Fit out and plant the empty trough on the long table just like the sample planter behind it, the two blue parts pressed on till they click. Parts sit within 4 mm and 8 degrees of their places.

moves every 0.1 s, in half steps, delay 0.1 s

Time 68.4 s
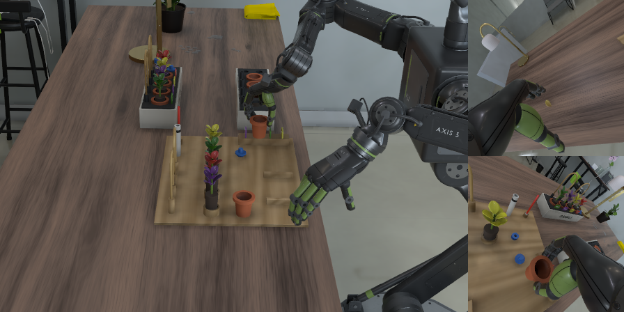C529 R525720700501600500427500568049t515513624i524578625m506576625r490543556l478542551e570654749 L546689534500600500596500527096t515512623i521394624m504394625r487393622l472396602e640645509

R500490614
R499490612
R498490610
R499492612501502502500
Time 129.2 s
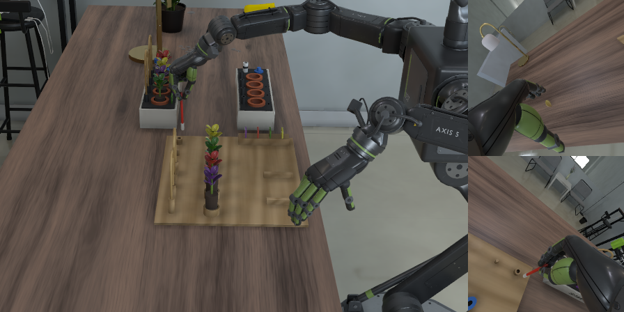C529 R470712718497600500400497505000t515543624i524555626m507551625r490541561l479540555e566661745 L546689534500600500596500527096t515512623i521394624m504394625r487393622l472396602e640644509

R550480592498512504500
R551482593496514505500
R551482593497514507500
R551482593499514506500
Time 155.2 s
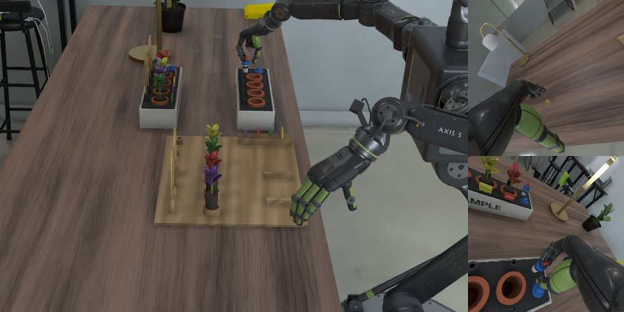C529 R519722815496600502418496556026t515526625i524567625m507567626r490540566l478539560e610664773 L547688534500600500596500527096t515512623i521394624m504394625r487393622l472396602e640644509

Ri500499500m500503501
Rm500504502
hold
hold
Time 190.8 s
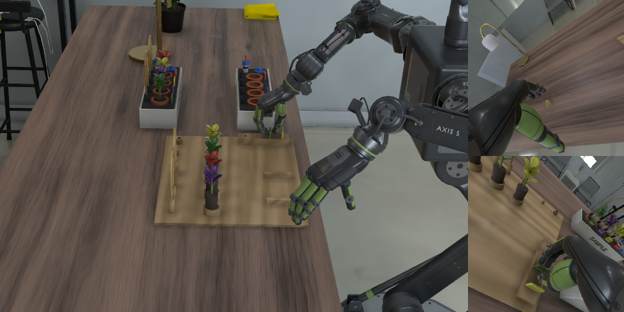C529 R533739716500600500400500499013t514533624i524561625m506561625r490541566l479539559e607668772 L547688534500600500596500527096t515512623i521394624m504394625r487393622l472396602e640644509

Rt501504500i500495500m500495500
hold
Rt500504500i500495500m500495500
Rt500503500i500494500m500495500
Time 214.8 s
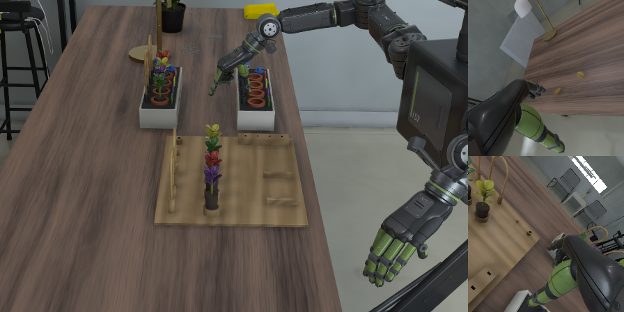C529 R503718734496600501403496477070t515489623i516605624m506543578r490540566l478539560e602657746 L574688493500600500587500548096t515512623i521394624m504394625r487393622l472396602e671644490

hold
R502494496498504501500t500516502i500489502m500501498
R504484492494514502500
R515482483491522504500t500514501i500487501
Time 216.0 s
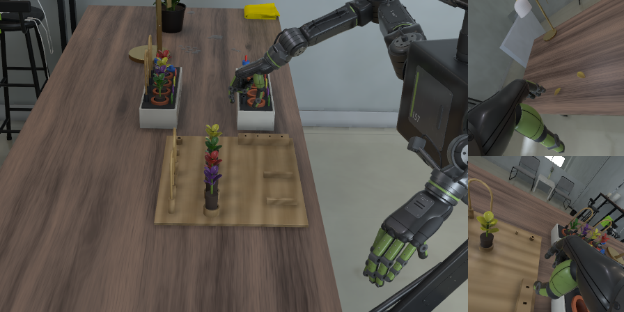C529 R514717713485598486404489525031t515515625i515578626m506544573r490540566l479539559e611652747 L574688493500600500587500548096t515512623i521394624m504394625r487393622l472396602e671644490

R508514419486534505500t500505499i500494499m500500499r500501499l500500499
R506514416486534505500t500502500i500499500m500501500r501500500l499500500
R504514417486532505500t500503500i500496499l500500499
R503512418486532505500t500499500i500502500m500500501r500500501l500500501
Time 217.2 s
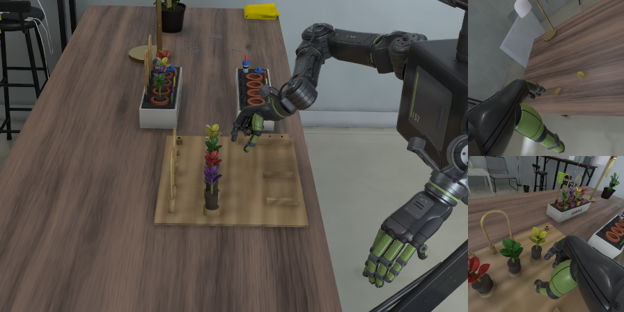C529 R509725664457588478450498587028t515517624i515576625m506544574r490540566l478539560e563677726 L574688493500600500587500548096t515512623i521394624m504394625r487393622l472396602e671644490

R485520471491524504500e469532458
R491516487492518503500e485524474
Re494506492
hold
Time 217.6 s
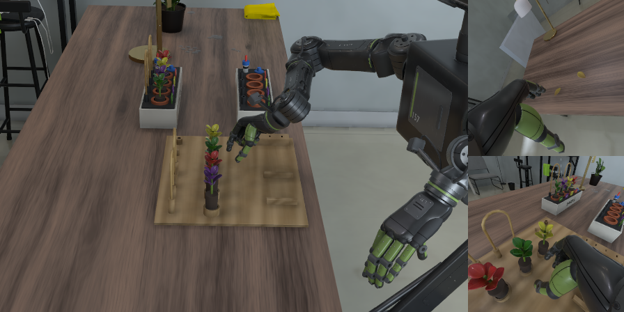C529 R506728660453586479462502592028t515517624i515576625m506544574r490540566l478539560e558681720 L573689493500600500587500548096t515512623i521394624m504394625r487393622l472396602e671644490

R501498502
hold
hold
hold
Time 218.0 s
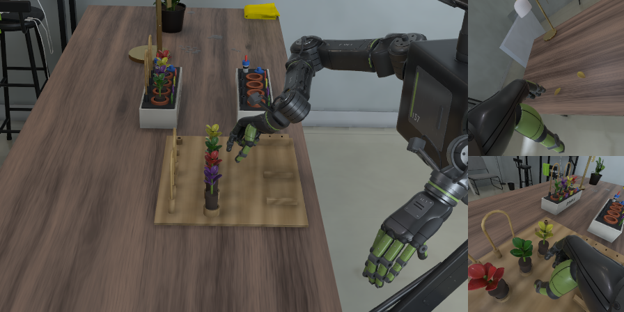C529 R507728660453586479462502592028t515517624i515576625m506544574r490540566l478539560e558681720 L574689493500600500587500548096t515512623i521394624m504394625r487393622l472396602e671644490

hold
R501498504
hold
hold
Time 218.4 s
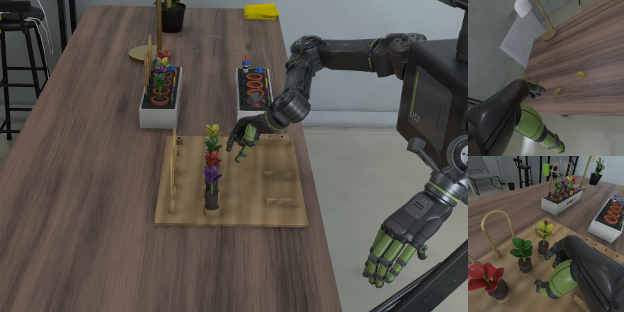C529 R507728661453586479462502592028t515517624i515576625m506544574r490540566l478539560e558681720 L574689493500600500587500548096t515512623i521394624m504394625r487393622l472396602e671644490

R501500502
hold
hold
R491502501499500498500
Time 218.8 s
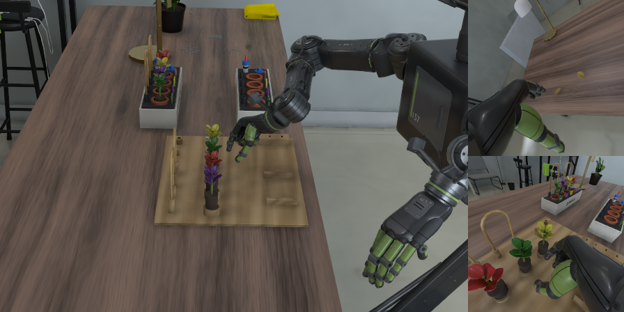C529 R507728661453586479461502592028t515517624i515576625m506544574r490540566l478539560e558681720 L574689493500600500587500548096t515512623i521394624m504394625r487393622l472396602e671644490

R480508499
R471514496499500498500
R462520494
R458522495
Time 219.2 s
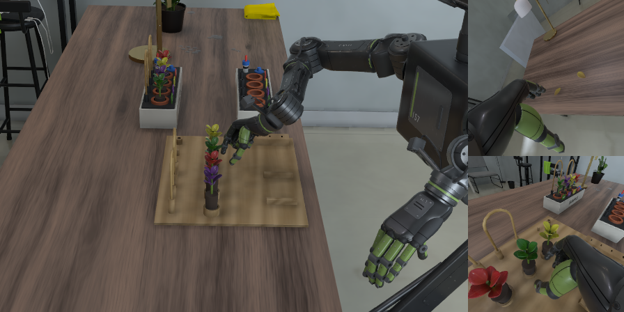C529 R501732660454586478462503592028t515517624i515576625m506544574r490540566l478539560e557682718 L574688493500600500587500548096t515512623i521394624m504394625r487393622l472396602e671644490

R461520495
R469516497
R479512497
R490506500
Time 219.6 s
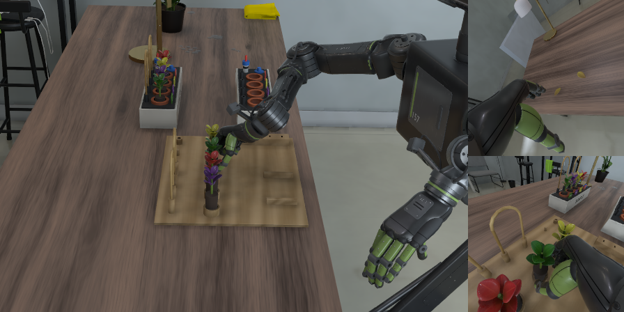C529 R493736659454586478462503592028t515517624i515576625m506544574r490540566l478539560e555684715 L573689493500600500587500548096t515512623i521394624m504394625r487393622l472396602e671644490

hold
R501498502
hold
Rt500505500i500496500
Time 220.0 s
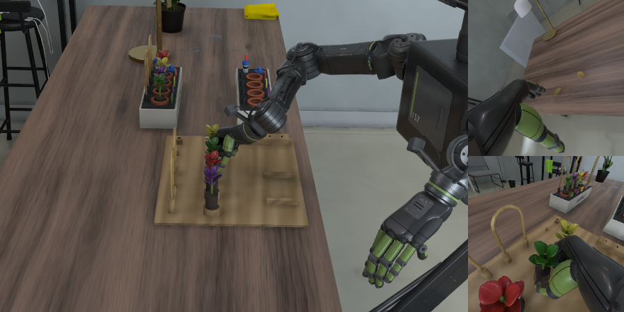C529 R493736659454586478462503592028t515517624i515576625m506544574r490540566l478539560e555684715 L574689493500600500587500548096t515512623i521394624m504394625r487393622l472396602e671644490

hold
Ri500496500
Rt500504500i500496500
Ri500496500
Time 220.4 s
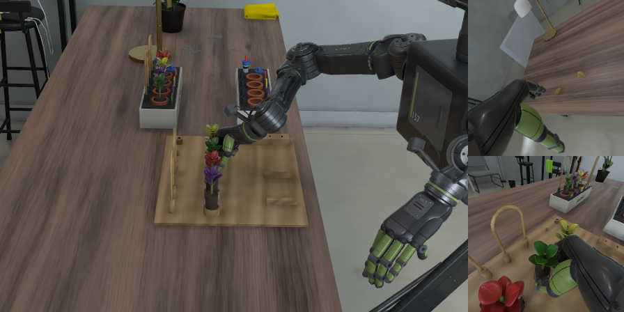C529 R493736659454586478462503592021t515522624i515572625m506544574r490540566l478539560e555684715 L574689493500600500587500548096t515512623i521394624m504394625r487393622l472396602e671644490

Rt500503500i500496500
Rt500503500i500496500
Rt500504500i500496500
Rt500502500i500498500r500500499l501500499
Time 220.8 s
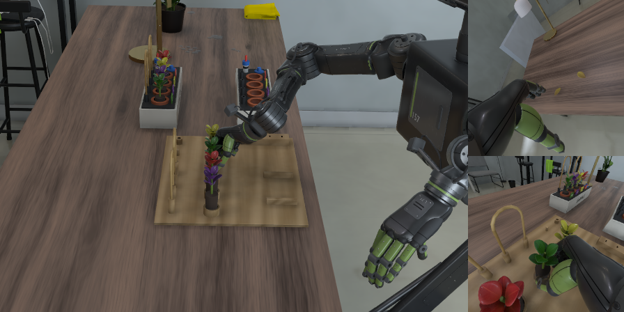C529 R493736659454586478462503592018t515524624i515569625m506544574r490540566l478539560e555684715 L574689493500600500587500548096t515512623i521394624m504394625r487393622l472396602e671644490

Rt500506499i500494499m500500497r500500497l501500497
hold
Rt501508498i501492498m500500497r500500497l501500497
Rm500500497r500500497l501500497
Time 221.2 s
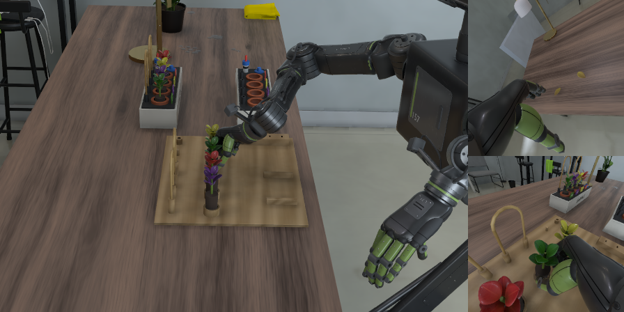C529 R493736659454586478462503592016t515525624i515568625m506544571r490540563l479539557e555684715 L574689493500600500587500548096t515512623i521394624m504394625r487393622l472396602e671644490

Rm500500497r500500497
Rt500508499m500500497r500500497l500500498
R501496502
R501490502m500500497r500501498l500501498
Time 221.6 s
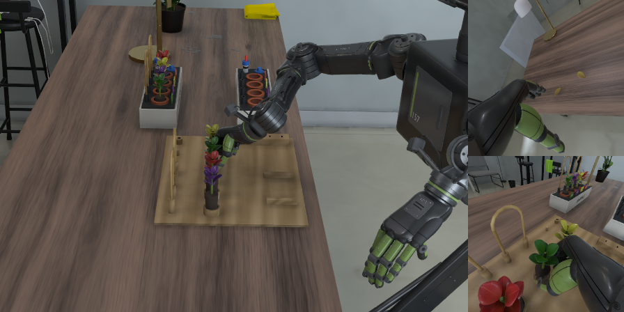C529 R493736659454586478462503592016t515525624i515568625m506544568r490540560l479539554e555684715 L574689493500600500587500548096t515512623i521394624m504394625r487393622l472396602e671644490

R501482502
R500472500
R503462501m500501498r500501499l500501499
R521458503e501478512
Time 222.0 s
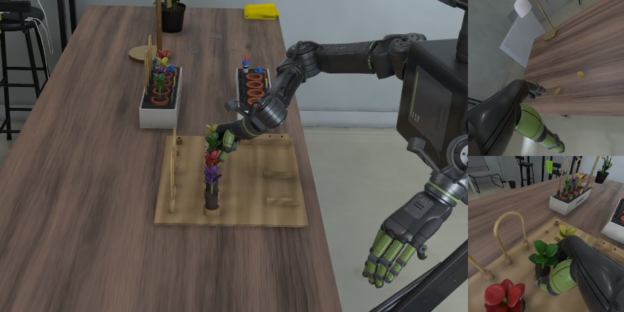C529 R493731659454586478462503592016t515525625i515568625m506544565r490541559l479540553e555683715 L574689493500600500587500548096t515512623i521394624m504394625r487393622l472396602e671644490

R542458505
R558452521r499501499
R562452542
R548466571
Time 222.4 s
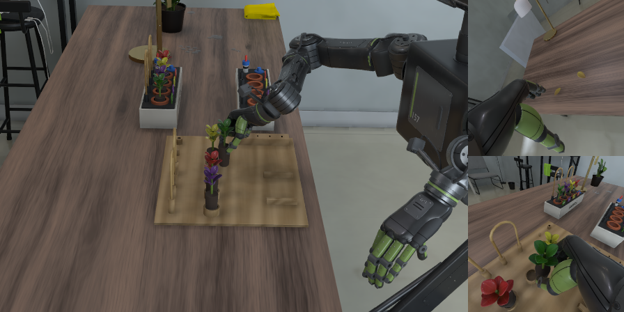C529 R503722662454586478461503592017t515525625i515568625m506545564r490542558l478541552e557679719 L573689493500600500587500548096t515512623i521394624m504394625r487393622l472396602e671644490

R532482594
R523490605
R520492605
R520492605
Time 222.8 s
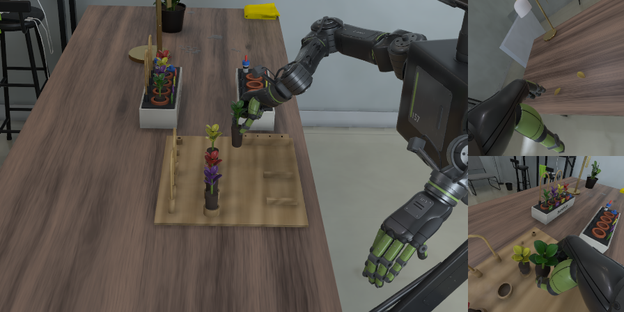C529 R510718684454586478462503592017t515525625i515568625m506545564r490542557l478541552e578669738 L574688493500600500587500548096t515512623i521394624m504394625r487393622l472396602e671644490

R522492604
R521490602
R521492602
R519492603501500502500e598456520
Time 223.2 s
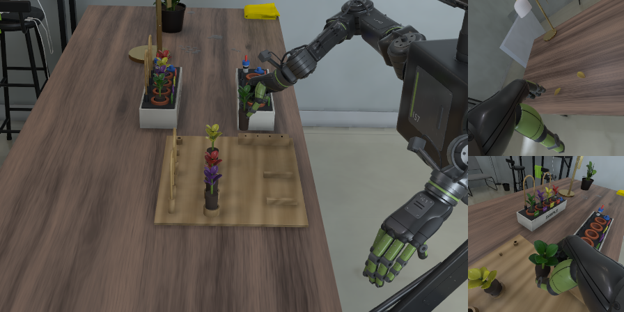C529 R515717704454586478461503592017t515525625i515568625m506545564r490542557l478541552e594661745 L574688493500600500587500548096t515512623i521394624m504394625r487393622l472396602e671644490

R519492603
R519490603
R522492604
R521492602
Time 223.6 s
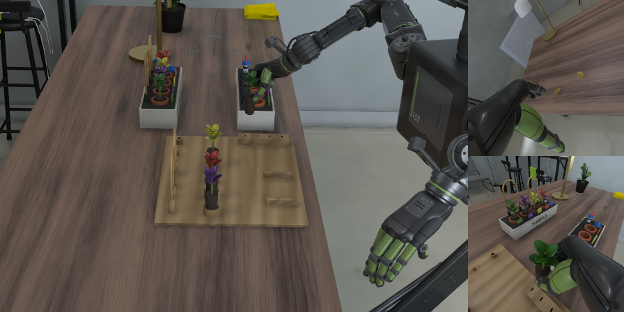C529 R519715726453586478461502592017t515525625i515568625m506545564r490542557l478541552e614652747 L574688493500600500587500548096t515512623i521394624m504394625r487393622l472396602e671644490

R520492600
R517494593
R515498579
R510508554
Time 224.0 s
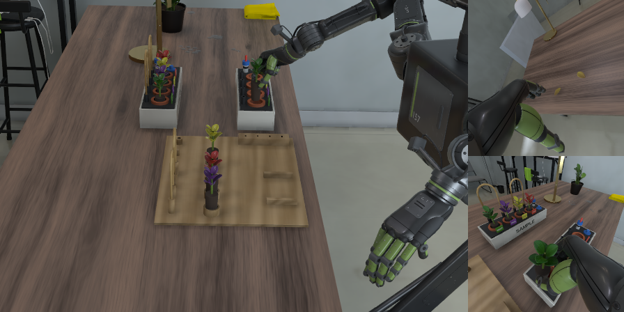C529 R524714747453586478461502592017t515525625i515568625m506545564r490542557l478541552e626645745 L574688493500600500587500548096t515512623i521394624m504394625r487393622l472396602e671644490

R504514527
R501510509
R498502501
hold
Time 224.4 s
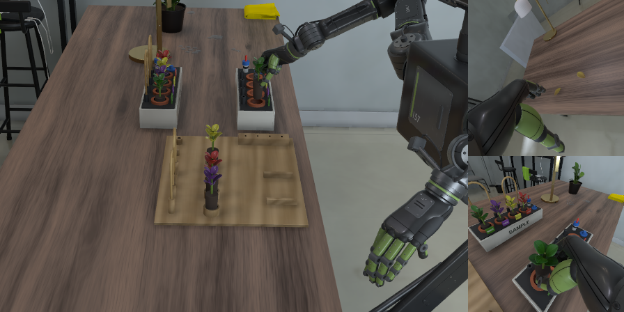C529 R526716753454586478461502592017t515525625i515568625m506545564r490542557l478541552e627644745 L574688493500600500587500548096t515512623i521394624m504394625r487393622l472396602e671644490

hold
hold
hold
hold
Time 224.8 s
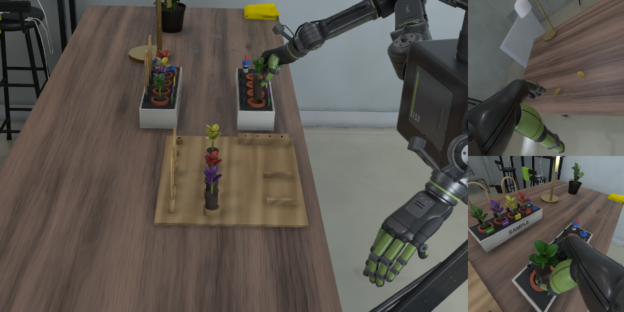C529 R526716753453586478461502592017t515525625i515568625m506545564r490542557l478541552e627644745 L574688493500600500587500548096t515512623i521394624m504394625r487393622l472396602e671644490

R495498496
hold
hold
hold
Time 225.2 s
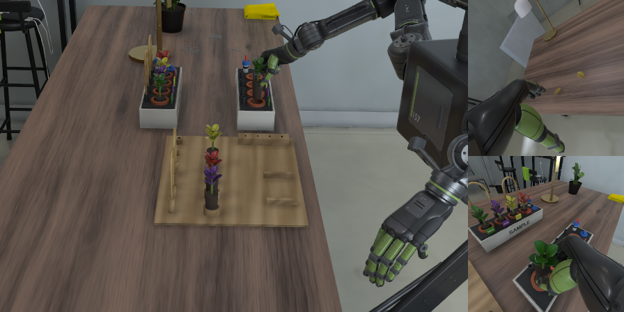C529 R525716752453586479461502592017t515525625i515568625m506545564r490542557l478541552e627644745 L574688493500600500587500548096t515512623i521394624m504394625r487393622l472396602e671644490

R501506497509504503500
R501512494518506505500
R501516494519506507500
R501520497516506506500
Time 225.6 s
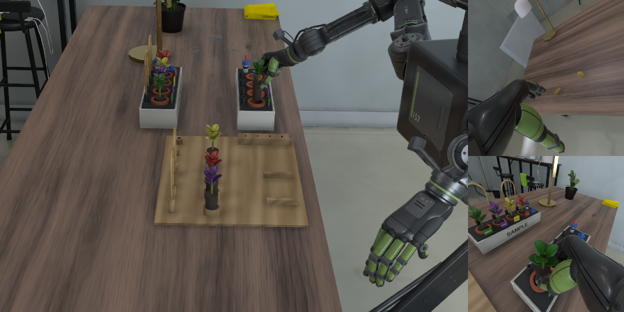C529 R525718752451586487464494593017t515525625i515568625m506545564r490542557l478541552e627646745 L574688493500600500587500548096t515512623i521394624m504394625r487393622l472396602e671644490

R499528498509504503500
R497536499
R497538499
R500538500
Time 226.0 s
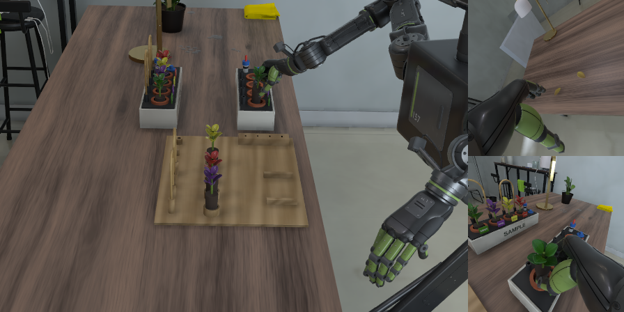C529 R525724752448585493466487593016t515525625i516567625m506545564r490542557l478541552e624650746 L574688493500600500587500548096t515512623i521394624m504394625r487393622l472396602e671644490

R498530501
R498520501
hold
R500506500
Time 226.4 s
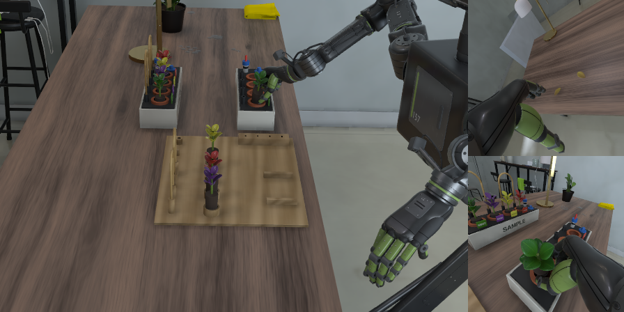C529 R525729752448585493466487593015t516525624i516566625m506545564r490542557l478541552e621652747 L574688493499600500587500548096t515512623i521394624m504394625r487393622l472396602e671644490

hold
hold
R498500501500500500500
hold
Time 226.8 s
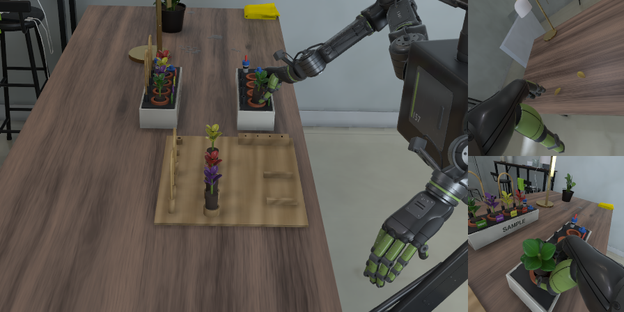C529 R525729752448585493466487593015t516526624i516567625m506545564r490542557l478541552e621652747 L574688493499600500587500548096t515512623i521394624m504394625r487393622l472396602e671644490

hold
R497500499
hold
hold
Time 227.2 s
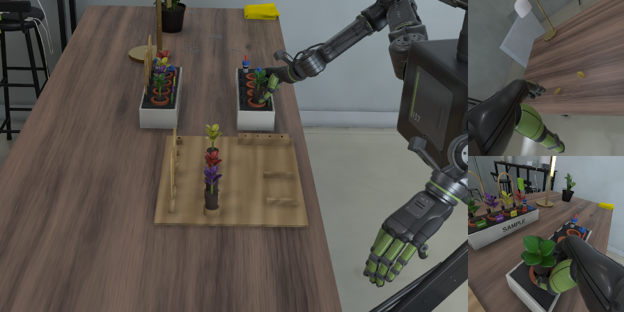C529 R525729752448585493466487593015t516526624i516567625m506545564r490542557l478541552e622652747 L574688493500600500587500548096t515512623i521394624m504394625r487393622l472396602e671644490

hold
hold
hold
Rt500504499i500497500
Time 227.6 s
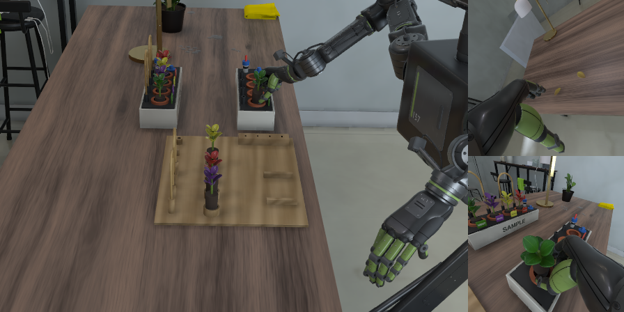C529 R525729752448585493466487593015t516526624i516567625m506545564r490542557l478541552e622652747 L574688493500600500587500548096t515512623i521394624m504394625r487393622l472396602e671644490

Rt501500500i500499500
Rt500498500i500502500
Rt500495500i500504500
Rt499491500i500508500m500499503r500500502l500500502
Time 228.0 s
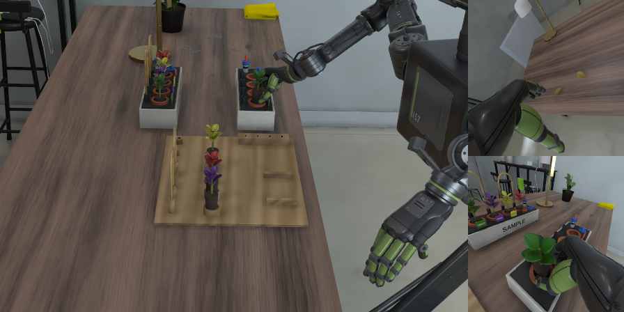C529 R525729752448585493466487593017t516525624i515569625m506545564r490542557l478541552e622652747 L574688493500600500587500548096t515512623i521394624m504394625r487393622l472396602e671644490

R499500498t499490500i500507500m500499505
Rt498491500m500500506r500498506l501497503
Rt498496500m500500506l501498504
Rt499501500m500500505r500499505
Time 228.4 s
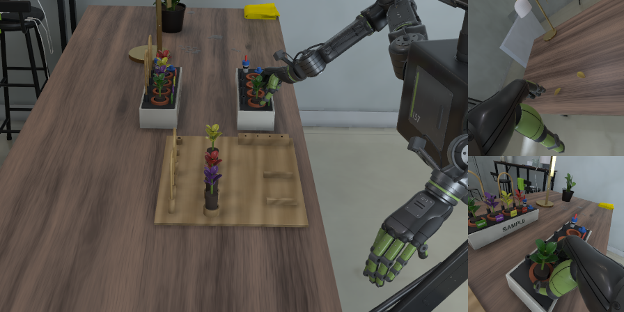C529 R525730752448585493466487593031t515514624i515576625m506544570r490540563l479539556e621652747 L574688493500600500587500548096t515512623i521394624m504394625r487393622l472396602e671644490

Rr500500502l500500502
Rm500500502r500500502l500500502
hold
hold
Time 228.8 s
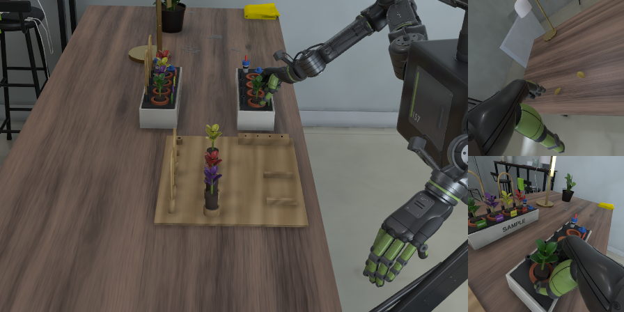C529 R525730752448585493466487593029t515516624i515576625m506544574r490540565l478539558e621652747 L574688493500600500587500548096t515512623i521394624m504394625r487393622l472396602e671644490

R498502501492498496500
R495504503486494493500
R495504503481492493500
R495502503482494495500
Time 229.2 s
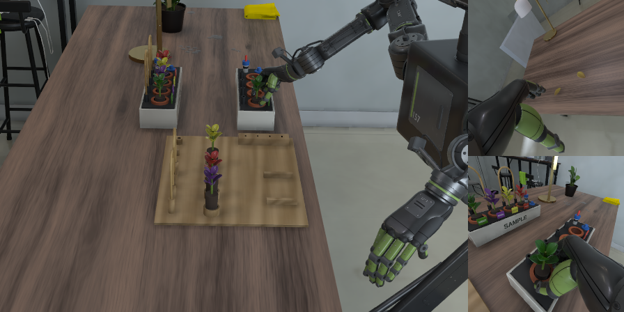C529 R525730752451586486463495593029t515516624i515576625m506544574r490540566l478539559e622651747 L574688493500600500587500548096t515512623i521394624m504394625r487393622l472396602e671644490

R497500502489498495500
R497498499496498498500
R499498498
hold
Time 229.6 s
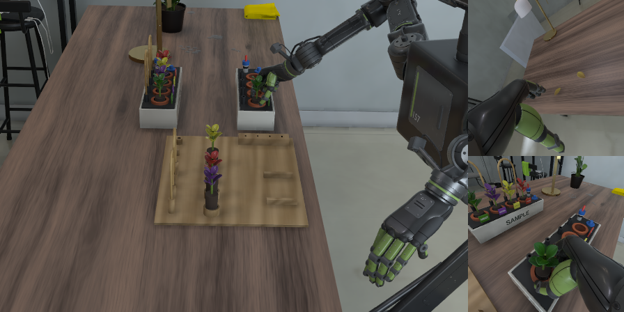C529 R525731753454586478461502592029t515516624i515576625m506544574r490540566l478539559e621649746 L574688493500600500587500548096t515512623i521394624m504394625r487393622l472396602e671644490

hold
hold
Rt500505500i500495500
hold
